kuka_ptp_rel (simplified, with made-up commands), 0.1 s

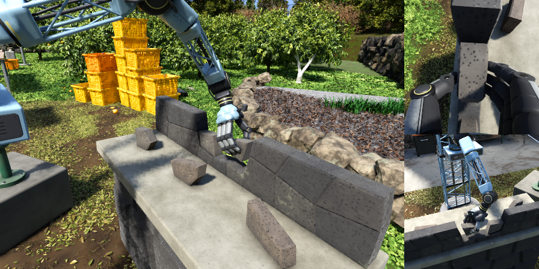R joints 15 65 18 73 120 -60 38, 858 -208 150, -5 -52 -85, -100 10 -1, 52, tips 0 -39 175, 30 37 178, 0 37 178, -30 37 178. Torso joints 613. Camera 104 -784 568, 63 68 -37, 74 -67 3

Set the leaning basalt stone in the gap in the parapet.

PTP_REL {A1 0.01, A2 -0.07, A3 -0.01, A4 0.10, A5 -0.01, A6 0.04, A7 0.05}
GRIP(37.0)
